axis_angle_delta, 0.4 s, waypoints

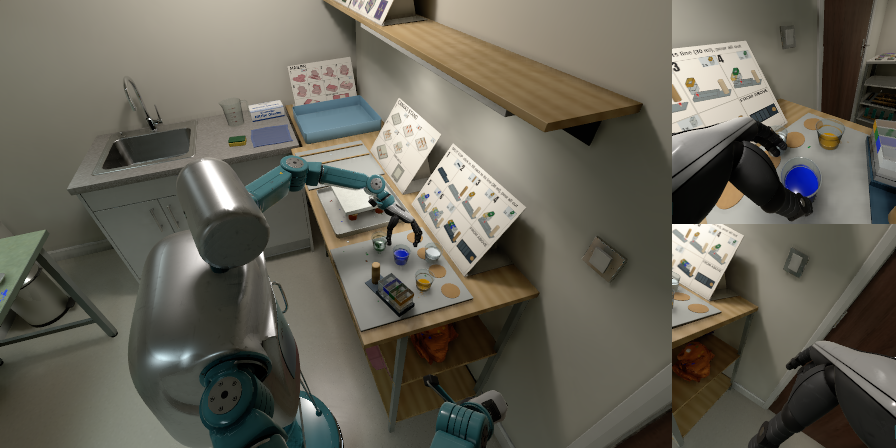R 495 -292 1026, -1 28 -96, 100 2 0, 71, tips 15 -12 123, 16 105 124, 6 43 74. L 577 261 987, -20 -49 -85, -92 38 0, 72, tips 15 -3 125, 21 -91 125, 4 -90 125. Base. Camera 183 -503 1832, 16 73 -66, 96 -26 -6

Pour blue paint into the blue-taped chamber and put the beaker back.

right position: 0.0 0.0 0.0; gripper: 7.1; thumb: 0.0 0.0 0.0; index: 0.0 -0.1 0.0; middle: 0.0 0.0 0.0
left position: -0.6 -1.6 -2.6; rotation: 0.23 -0.78 0.59 0.1; gripper: 7.3; thumb: 0.1 0.1 0.0; index: 0.0 0.0 0.0; middle: 0.0 0.1 0.0
base: 0.0 0.0 0.0
